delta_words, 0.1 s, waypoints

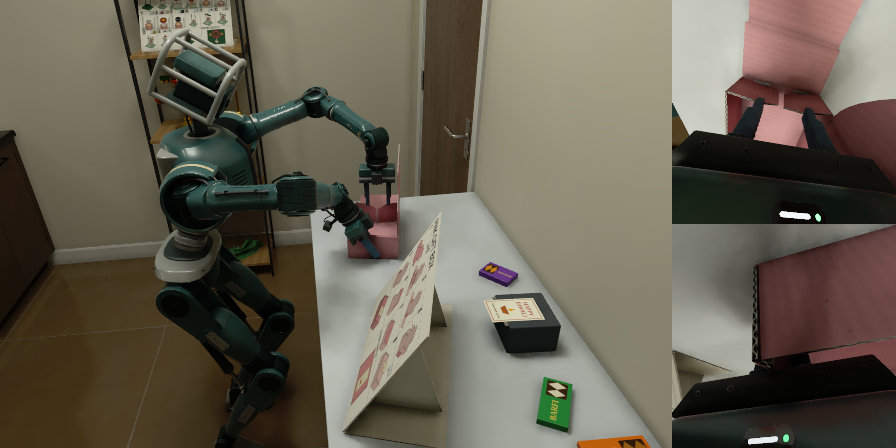R 75 802 1257, 52 85 -7, 13 0 99, 16. L 97 746 1467, 1 100 -1, 99 -2 -10, 54. Base. Camera 826, -2 49 87, 100 5 0

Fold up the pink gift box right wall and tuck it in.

R right 2 down 21 near 3 tipnear 3 tipleft 1 open 4 L down 11 away 2 tipleft 1 close 1 B500500500
